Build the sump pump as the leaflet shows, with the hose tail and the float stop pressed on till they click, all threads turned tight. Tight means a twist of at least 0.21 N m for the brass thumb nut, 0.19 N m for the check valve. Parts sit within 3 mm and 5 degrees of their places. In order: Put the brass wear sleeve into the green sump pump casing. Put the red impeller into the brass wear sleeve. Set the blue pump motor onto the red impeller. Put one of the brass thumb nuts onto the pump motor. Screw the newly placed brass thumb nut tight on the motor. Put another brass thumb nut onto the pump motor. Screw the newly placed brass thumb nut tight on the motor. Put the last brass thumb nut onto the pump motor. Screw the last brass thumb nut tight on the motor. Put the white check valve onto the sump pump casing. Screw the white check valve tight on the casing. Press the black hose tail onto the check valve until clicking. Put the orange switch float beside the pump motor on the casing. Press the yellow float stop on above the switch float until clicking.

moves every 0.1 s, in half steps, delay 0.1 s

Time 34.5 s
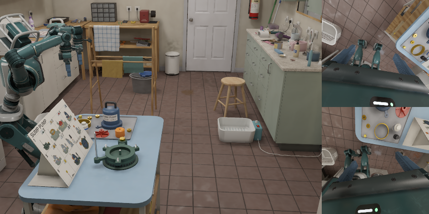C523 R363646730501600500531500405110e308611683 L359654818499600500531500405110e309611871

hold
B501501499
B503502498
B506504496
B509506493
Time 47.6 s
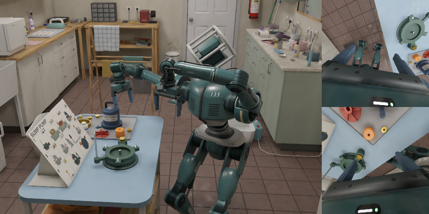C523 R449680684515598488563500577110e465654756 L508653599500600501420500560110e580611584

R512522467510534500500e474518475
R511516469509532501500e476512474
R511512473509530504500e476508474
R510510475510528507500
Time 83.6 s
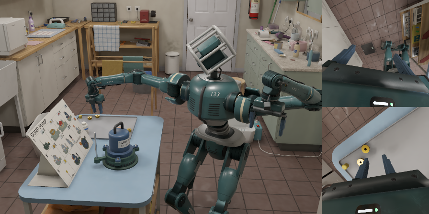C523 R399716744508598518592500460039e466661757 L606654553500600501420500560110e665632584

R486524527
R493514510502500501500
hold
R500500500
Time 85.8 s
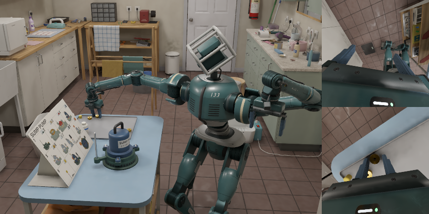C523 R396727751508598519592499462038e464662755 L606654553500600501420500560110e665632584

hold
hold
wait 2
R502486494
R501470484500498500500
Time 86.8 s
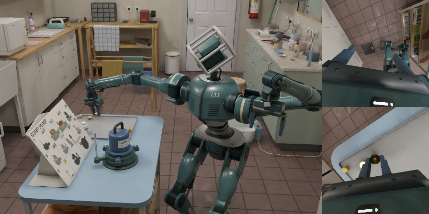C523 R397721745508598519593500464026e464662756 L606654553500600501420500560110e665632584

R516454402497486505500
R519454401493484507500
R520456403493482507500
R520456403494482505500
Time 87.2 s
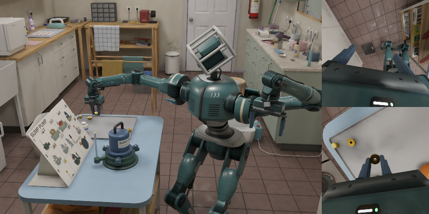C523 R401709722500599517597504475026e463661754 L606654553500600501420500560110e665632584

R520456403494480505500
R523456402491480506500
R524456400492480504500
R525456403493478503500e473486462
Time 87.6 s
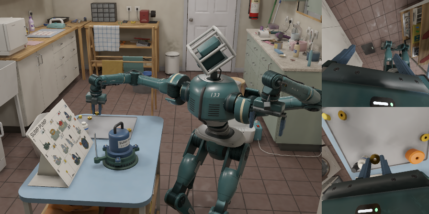C523 R406699700493599511599508490026e459660749 L606654553500600501420500560110e665632584

R526458404493478503500e474482456
R529458404493478503500e474482453
R530458402493478503500e474480446
R530458402494478501500e473476440
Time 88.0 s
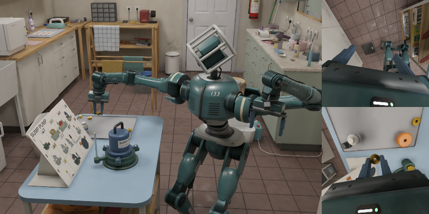C523 R413690679489599505599511506026e453657739 L606654553500600501420500560110e665632584

R534460404496478502500
R536462404497478501500
R536462404497478501500
R536464404497478501500
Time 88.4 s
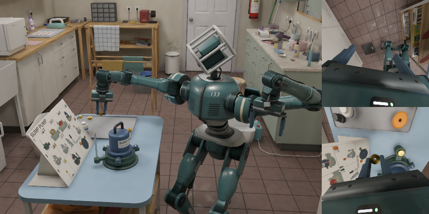C523 R420681657488599500597512523026e447652725 L606654553500600501420500560110e665632584

R537466402499476502500
R539470403499478502500
R543474401499478502500e500468418
R545480402501478503500e509458419
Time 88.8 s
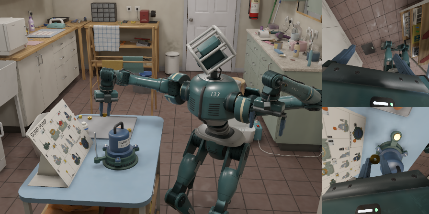C523 R429673636487599497591513539026e445646707 L606654553500600501420500560110e665632584

R545488402501480503500e513464417
R545496405502482501500e516480416
R546512408503482502500e518492416
R545530409506482502500e524500412
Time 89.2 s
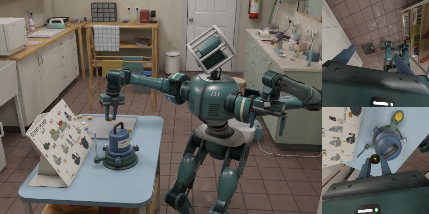C523 R440670614486599496584514553026e448639688 L606653553500600501420500560110e665632584

R538554422510484500500e523512419
R530576441514486500500
R519594465519488501500
R508600484522490500500
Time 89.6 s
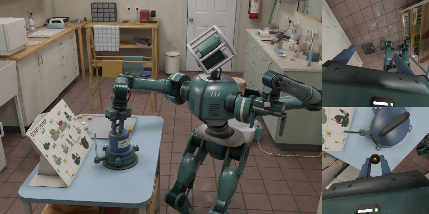C523 R449682597486599503577509563026e453641670 L606654553500600501420500560110e665632584

R499596497517492500500
R495582504510492500500
R494562505503494499500
R496544507500496500500
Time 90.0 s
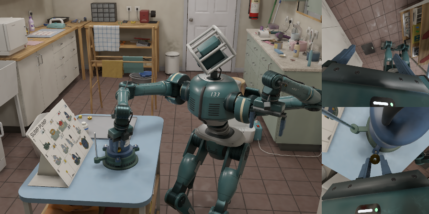C523 R449702596485598514572501569026e455650663 L606654553500600501420500560110e665632584

R498522503
hold
hold
hold
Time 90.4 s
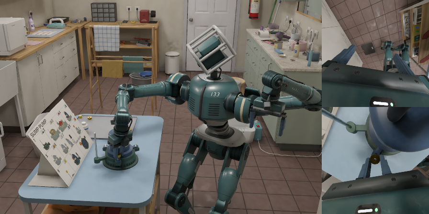C523 R449708596485598514571501571026e454653664 L606654553500600501420500560110e665632584

R498500503
R498502506
R497502508
R498504506
R499506504
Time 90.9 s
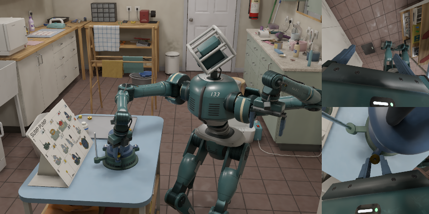C523 R448709597485598514571501571026e454653665 L606654553500600501420500560110e665632584

R501508503
R500510500
R500510500
R500510500
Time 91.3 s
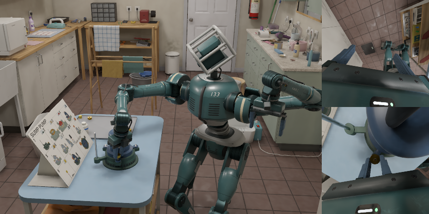C523 R448710598485598514571501571026e453654665 L606654553500600501420500560110e665632584

R500508500500506500500
R498504499500544500500
R497502501500582500500
R497502501500598500500
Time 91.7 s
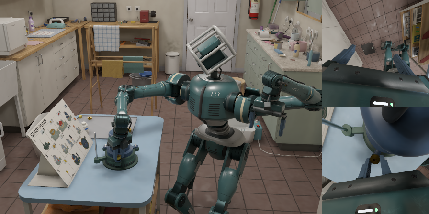C523 R448712598487598516580501560026e454655664 L606654553500600501420500560110e665632584

R497502501500602500500
R497502501502604501500
R497502501502604501500
R497502501500602500500
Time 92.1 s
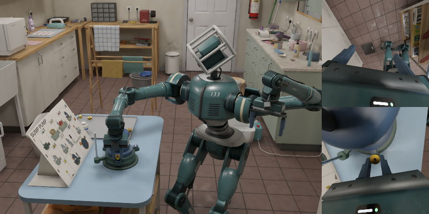C523 R448712598500598520600500497026e456657661 L606654553500600501420500560110e665632584

R497502501500594500500
R497502501502558501500
R497502501502520501500
hold
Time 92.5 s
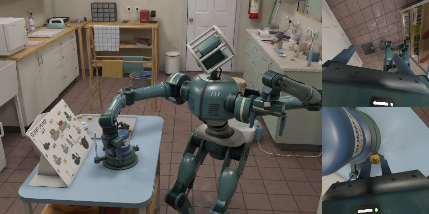C523 R447712598514598515572500430026e454658663 L606653553500600501420500560110e665632584

hold
R500502500499452502510
R501502498499406502507e509490487
R503502499500392500500
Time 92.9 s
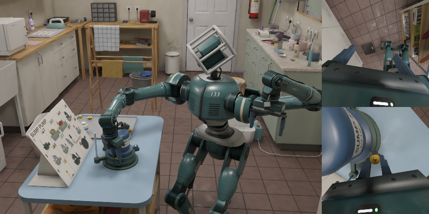C523 R447712598512598516579500439029e455658663 L606654553500600501420500560110e665632584

R503498499500390500500
R502498501500390500500
R502500501500390500500
R502500501500392500500
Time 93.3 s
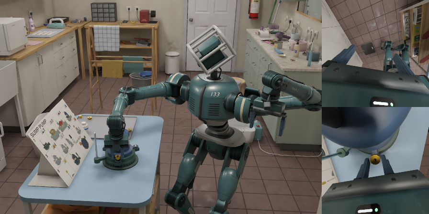C523 R448712598496598520598500518033e455656662 L606654553500600501420500560110e665632584

R502500501500408500484
R500500500500486500500
R498500499500570500500
R498500499501608498500
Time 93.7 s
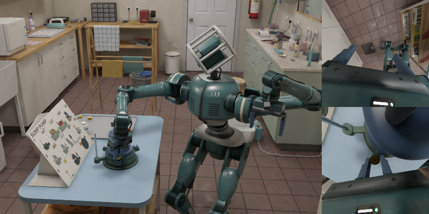C523 R448712598486598515576501565027e454655665 L606654553500600501420500560110e665632584

R498500499500614500500e510504482
R498500499500616500500
R498500499500616500500
R497498501502614501500
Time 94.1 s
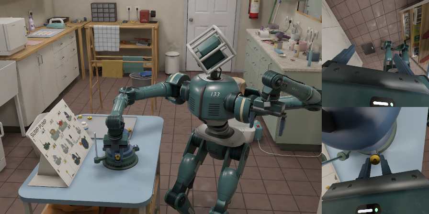C523 R448712598503598520599500486026e456657661 L606654553500600501420500560110e665632584

R497498501502598501510
R498498499501518503506
R500500500499430502500
R503500499500392500500
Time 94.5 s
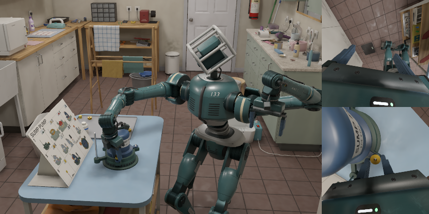C523 R447712598513598516576500435036e455658663 L605653553500600501420500560110e665632584

R503500499500386500500
R503500499500386500500
R502500501500386500500
R502500501500386500500e490482518
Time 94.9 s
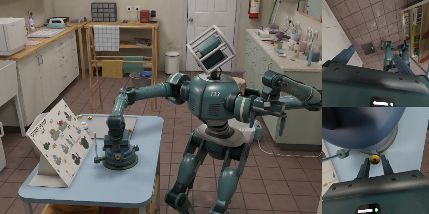C523 R448712598497598520599500514032e455657662 L606654553500600501420500560110e665632584

R502500501500402500485
R499500502501482498500
R500500500501568498500
R498500499500608500500
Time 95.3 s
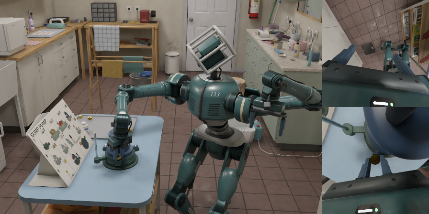C523 R448712598486598515576501565027e454654665 L606654553500600501420500560110e665632584

R498500499500616500500
R498500499500616500500
R497500501500614500500
R497500501502612501500
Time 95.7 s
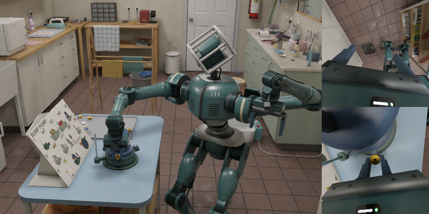C523 R448712598503598520599500485027e456656661 L606654553500600501420500560110e665632584

R497500501502598501510
R498500499499518502506
R500500500499432502500
R503500499500392500500
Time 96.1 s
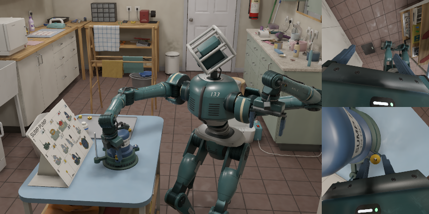C523 R447712598513598515576500435036e454658663 L605653553500600501420500560110e665632584

R503500499500386500500
R503500499500386500500
R502498501500384500500
R502500501500386500500
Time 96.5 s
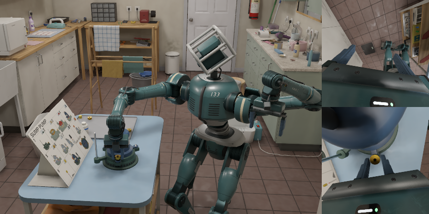C523 R448712598497598520599500514033e455656662 L606654553500600501420500560110e665632584

R502500501500404500485
R500500500500482500500
R500500500501570498500
R498500499500608500500
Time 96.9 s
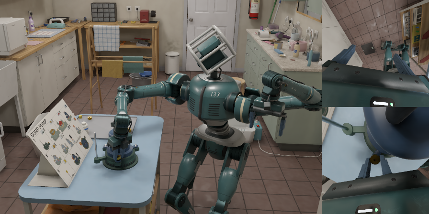C523 R448712598486598515576501565027e454655665 L606654553500600501420500560110e665632584

R498500499500614500500
R497500501500614500500e504502491
R497500501502614501500
R497500501502614501500
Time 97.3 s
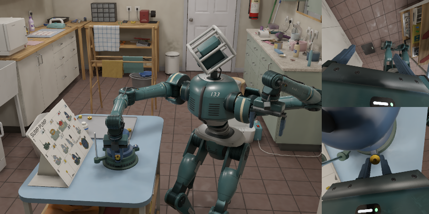C523 R448712598503598520599500486027e456657661 L606653553500600501420500560110e665632584

R497500501501596503510
R500500500501516503506
R500500500500432500500
R504498498500392500500
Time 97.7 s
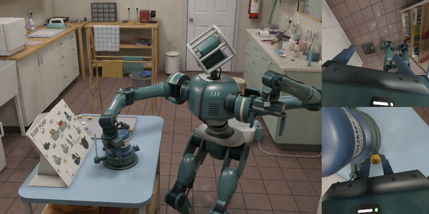C523 R447712598513598516576500435033e454658663 L605653553500600501420500560110e665632584

R501500498500386500500
R502500501500386500500
R502500501500386500500
R502500501500384500500
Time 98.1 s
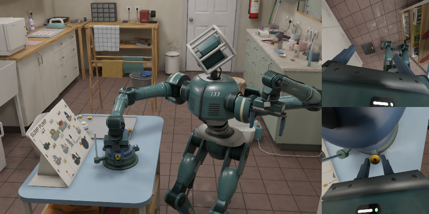C523 R448712598499598521600500503033e455657662 L606654553500600501420500560110e665632584

R502500501500402500485
R499500502500484500500
R498500499500570500500
R498500499500608500500
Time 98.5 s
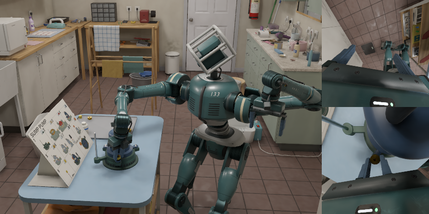C523 R448712598486598515576501565027e454656665 L606654553500600501420500560110e665632584

R498500499500614500500e510504482
R497500501500616500500
R497500501500614500500
R497500501500612500500
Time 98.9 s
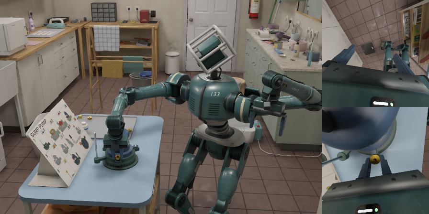C523 R448712598503598520599500485026e456657661 L606654553500600501420500560110e665632584

R497500501502598501510
R500500500500518500507
R500500500500430500500
R503498499500392500500
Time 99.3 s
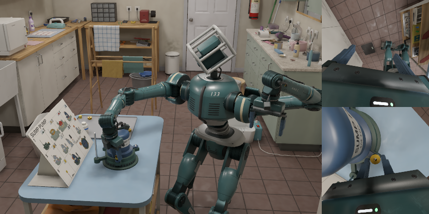C523 R447712598513598516576500435034e454658663 L605653553500600501420500560110e665632584

R503498499500386500500
R502500501500386500500
R502502501500386500500
R502500501500396500500e490488518
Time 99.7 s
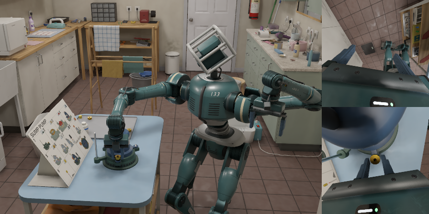C523 R448712598496598520599501514033e455657662 L606654553500600501420500560110e665632584

R503500499500412500500
R500500500501448498500
R500500500501482498500
hold
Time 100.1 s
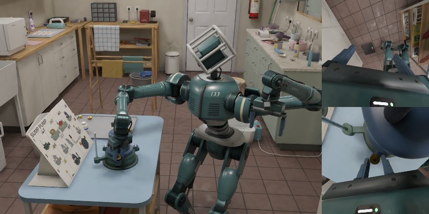C523 R448712598485598515571500570033e454655665 L606654553500600501420500560110e665632584

hold
R500500500500548500484
R498500499500594500500
R498500499500608500500
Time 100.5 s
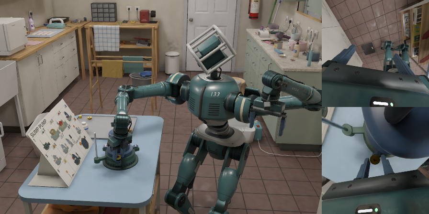C523 R448712598487598516580500560032e454655664 L606653553500600501420500560110e665632584

R498500499499608502500
R498500499499608502500
R498500499500608500500
R497500501502606501500
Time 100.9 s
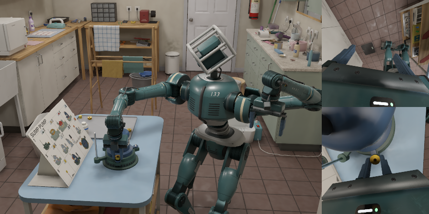C523 R448712598504598520598500482027e456657661 L606654553500600501420500560110e665632584

R497500501502592501510
R500500500499516502506
R501500498499430502500
R504498498500392500500
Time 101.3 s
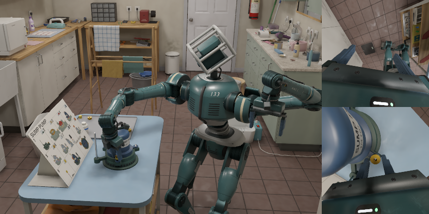C523 R447712598514598515576500435035e454659663 L605653553500600501420500560110e665632584

R502500501502386501500e505484489
R502502501500384500500
R502500501500386500500
R502500501500386500500
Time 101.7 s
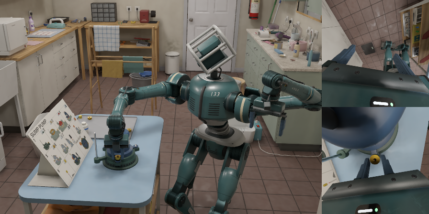C523 R448712598497598520599501514033e455656662 L606653553500600501420500560110e665632584

R502500501501402498484
R500500500501484498500
R498500499500570500500
R498500499500608500500
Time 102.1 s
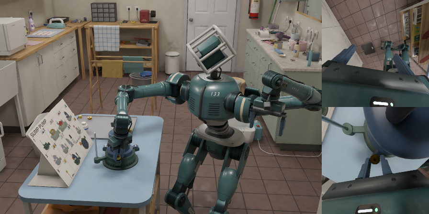C523 R448712598486598516576500565027e454655664 L606654553500600501420500560110e665632584

R498500499500616500500
R497500501500614500500
R497500501500614500500
R499500502502614501500
